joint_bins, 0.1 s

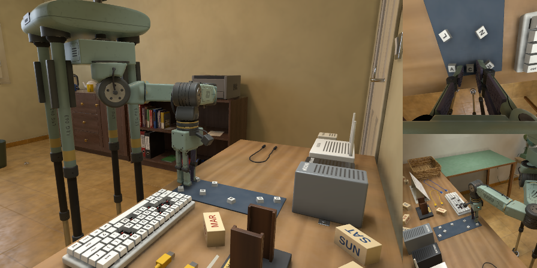R joints -76 87 87 131 -89 -94 114, 582 66 752, 0 0 -100, 20 -98 0, 26. Torso joints 571. Base. Camera 1181 -395 1061, -74 63 -23, 65 76 0

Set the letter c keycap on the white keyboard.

128 128 128 128 128 128 128 24 128 128 128 128
